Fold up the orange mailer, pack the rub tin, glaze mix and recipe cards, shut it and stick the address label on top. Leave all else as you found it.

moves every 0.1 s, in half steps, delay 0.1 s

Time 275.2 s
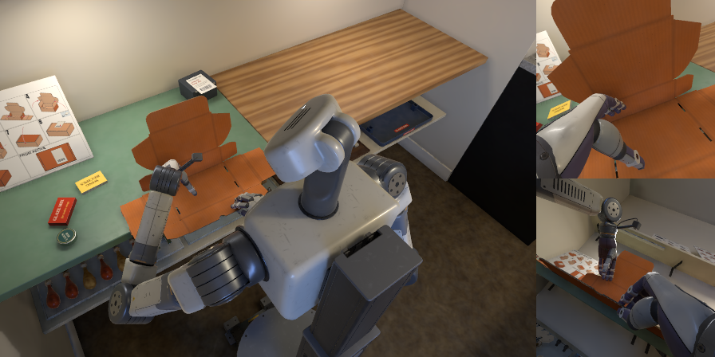C550 R481757430423542548466409526000t516539623i521551625m501551625r487549622l473549610e605754379 L441740443529593524558503418094t515508624i521399626m504398625r487398622l472398604e422739341

hold
hold
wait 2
Rm504486492e491496472
Re485494457
Re481494455
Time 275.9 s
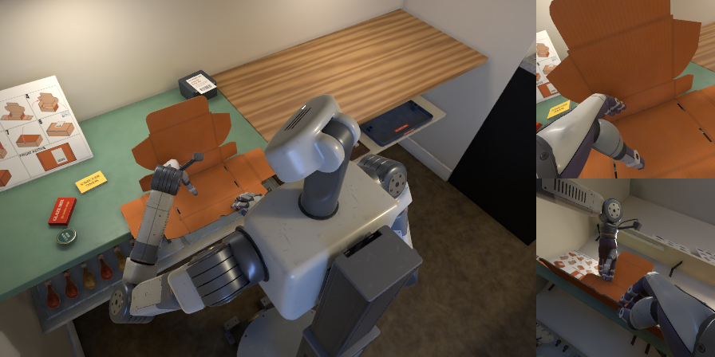C550 R481757431423542548466409526000t516539623i521551625m502551625r487549622l473549610e604754378 L441740443528593524557504418094t515508624i521399625m504398625r487398622l472398604e422739342

Re483494461
Re484494462
Re484494465
Re482492466
Re483492468
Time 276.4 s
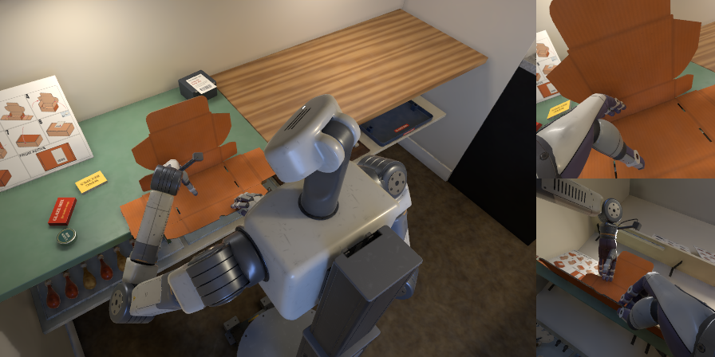C550 R480757430423542548466409526000t516539623i521551625m503551625r487549622l473549610e600753368 L441740443528593524557504418094t515508624i521399626m504398625r487398622l472398604e422739342

Re483492471
Re483492471
Re483492471
Re481492472
Re480492470
